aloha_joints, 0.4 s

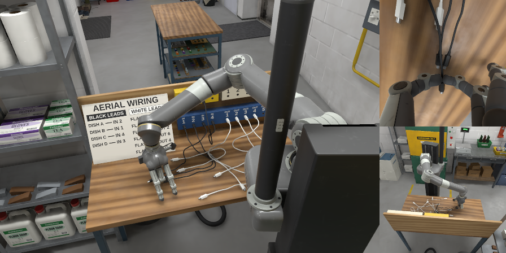R joints -23 82 65 95 -105 76 -119, 293 523 37, 0 0 -100, -85 -53 0, 0, tips 0 -14 158, 30 108 170, 0 9 161, -30 108 170. Torso joints 881. Base. Camera -558 301 944, 80 7 -59, 5 -100 -4
[-0.396, 1.439, 1.127, 1.653, -1.839, 1.319, -2.073, 0.00, 0.000, -0.014, 0.158, 0.030, 0.108, 0.170, 0.000, 0.009, 0.161, -0.030, 0.108, 0.170, 0.881, 0.000, 0.000, 0.000]

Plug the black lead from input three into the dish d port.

[-0.393, 1.418, 1.135, 1.659, -1.821, 1.331, -2.082, 0.00, 0.000, -0.010, 0.156, 0.030, 0.109, 0.169, 0.000, 0.004, 0.158, -0.030, 0.110, 0.169, 0.881, 0.000, 0.000, 0.000]
